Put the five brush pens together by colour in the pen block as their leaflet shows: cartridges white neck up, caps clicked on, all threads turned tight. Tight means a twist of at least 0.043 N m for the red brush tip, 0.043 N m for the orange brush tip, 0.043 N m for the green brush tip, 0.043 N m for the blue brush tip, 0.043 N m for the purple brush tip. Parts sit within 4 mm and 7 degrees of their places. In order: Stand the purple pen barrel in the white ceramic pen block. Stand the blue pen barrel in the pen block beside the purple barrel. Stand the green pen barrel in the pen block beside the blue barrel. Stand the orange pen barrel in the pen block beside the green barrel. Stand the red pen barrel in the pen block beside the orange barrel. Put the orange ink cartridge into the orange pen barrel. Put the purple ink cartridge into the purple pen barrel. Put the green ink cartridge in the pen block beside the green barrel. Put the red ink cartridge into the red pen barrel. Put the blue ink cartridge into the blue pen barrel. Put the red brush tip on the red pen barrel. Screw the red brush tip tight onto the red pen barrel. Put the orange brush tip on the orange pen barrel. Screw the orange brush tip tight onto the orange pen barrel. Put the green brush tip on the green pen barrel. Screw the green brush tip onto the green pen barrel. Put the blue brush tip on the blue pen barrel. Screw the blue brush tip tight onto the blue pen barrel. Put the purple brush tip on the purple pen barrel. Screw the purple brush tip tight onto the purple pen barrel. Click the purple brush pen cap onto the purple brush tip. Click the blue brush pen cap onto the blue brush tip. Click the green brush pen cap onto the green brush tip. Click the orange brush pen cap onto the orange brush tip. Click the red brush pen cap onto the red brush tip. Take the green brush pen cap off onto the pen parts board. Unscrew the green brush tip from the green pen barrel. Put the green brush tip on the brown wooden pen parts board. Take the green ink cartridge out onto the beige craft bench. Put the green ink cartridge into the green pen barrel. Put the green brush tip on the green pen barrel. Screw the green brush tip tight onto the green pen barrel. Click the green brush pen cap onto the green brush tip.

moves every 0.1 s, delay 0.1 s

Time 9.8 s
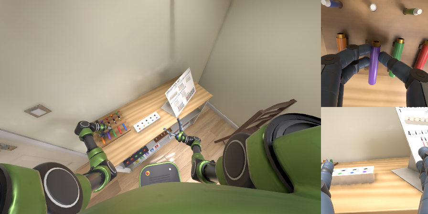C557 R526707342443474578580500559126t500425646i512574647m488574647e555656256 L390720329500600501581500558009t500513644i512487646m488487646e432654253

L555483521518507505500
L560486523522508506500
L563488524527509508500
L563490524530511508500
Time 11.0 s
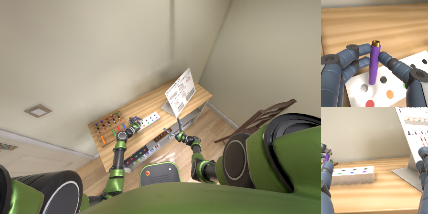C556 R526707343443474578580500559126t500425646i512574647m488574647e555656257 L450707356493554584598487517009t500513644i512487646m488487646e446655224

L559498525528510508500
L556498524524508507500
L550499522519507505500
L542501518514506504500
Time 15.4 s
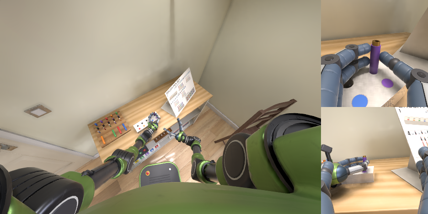C557 R526707342443474578580500559126t500425646i512574647m488574647e554656256 L487718372507496600600500493013t500516645i512486646m488486646e452651268

Li500496500m500496500
Lt500502500i500496500m500496500
L500498499t500503500i500496500m500497500
L500490499t500503501m500497500
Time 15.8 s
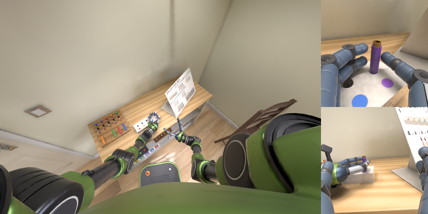C557 R526707342443474578580500559126t500425646i512574647m488574647e554656256 L487718372507496600600500493020t500519645i512482646m488482646e452651268

L498480498
L491473495500500499500
L481472492500500497500
L470479489497500493500
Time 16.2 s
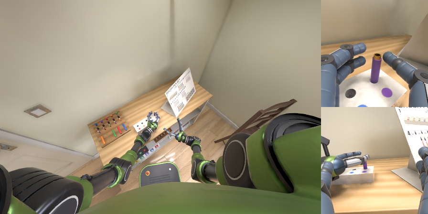C557 R526707342443474578580500559126t500425646i512574647m488574647e554656256 L486712372507496600600499493026t500522645i512479647m488479646e450654258

L462487487494501490500
L458494486489502488500
L457498486486503488500
L458499486483504488500
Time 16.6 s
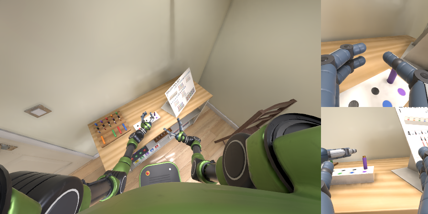C557 R526707343443474578580500559126t500425646i512574647m488574647e555656257 L472707367509505599599486492026t500522646i512479647m488479646e445656245

L460500487480504489500
L463501488478503491500
L465502488476502493500
L466502489475500495500
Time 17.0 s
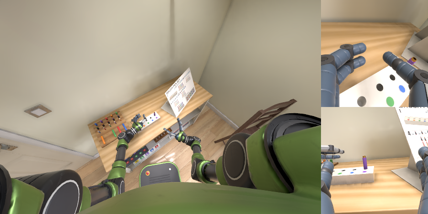C557 R526707343443474578580500559126t500425646i512574647m488574647e555656257 L458708363516528595596472492026t500522646i512479647m488479646e445656237

L466502489473499496500
L466502490471498498500
L466502490469496499500
L465503490467493500500
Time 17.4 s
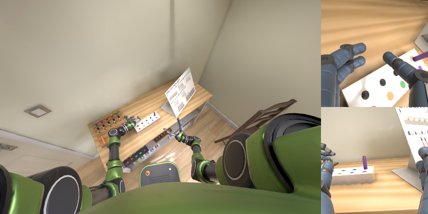C557 R526707343443474578580500559126t500425646i512574647m488574647e555656257 L446709359518558580594467503026t500522646i512479647m488479646e446656236

L464503490466491501500
L463503490465488502500
L461505489464485502500
L460507489464481502500
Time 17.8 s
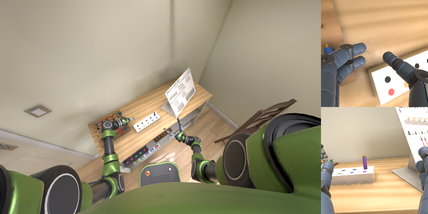C557 R526707343443474578580500559126t500425646i512574647m488574647e555656257 L432711355509586550593474527026t500522646i512479647m488479646e443656242

L460510489465479502500
L469514492468482502500
L479518495474487501500
L490514497483493500500
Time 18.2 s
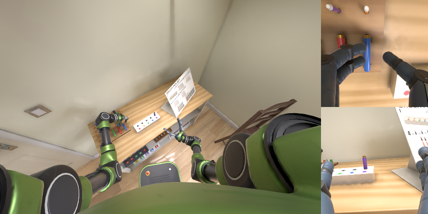C557 R526707343443474578580500559126t500425646i512574647m488574647e555656257 L420716351500599515584492553026t500522646i512479647m488479646e438655254

hold
hold
hold
hold
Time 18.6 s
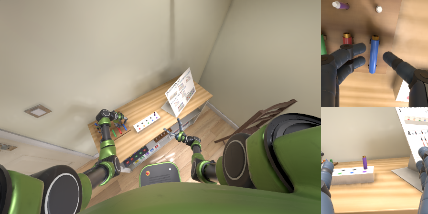C557 R526707342443474578580500559126t500425646i512574647m488574647e555656256 L417719350500600500581500559026t500522646i512479647m488479646e436653260

hold
hold
L501500500
hold
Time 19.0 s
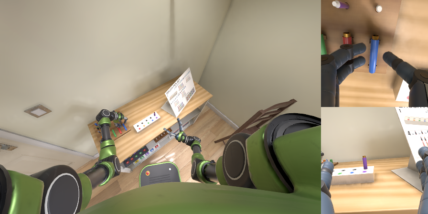C557 R526707342443474578580500559126t500425646i512574647m488574647e555656256 L417719350500600500581500559026t500522646i512479647m488479646e436653260

hold
hold
L500506499
L500513499
L500517499499500499500
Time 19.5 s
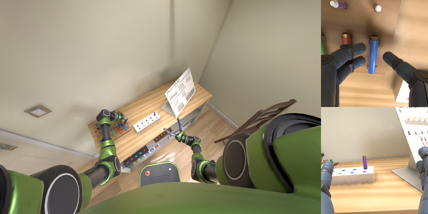C557 R526707342443474578580500559126t500425646i512574647m488574647e555656256 L418721350500600500581500559026t500522646i512479647m488479646e436653260

L500515499
L500512499
L500508499t500496500i500504500m500504500
L500504499t500495500i500505500
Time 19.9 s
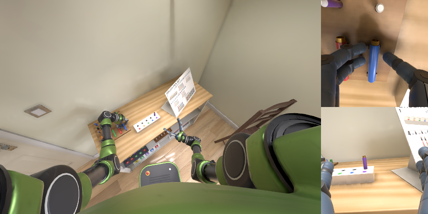C557 R526707342443474578580500559126t500425646i512574647m488574647e555656256 L418726350501600499581500559026t500522646i512479647m488479646e435653261

Lt500495500m500504500
Lt500495500i500505500m500504500
Lt500495500i500501500m500504500
Lt500495500m500504500
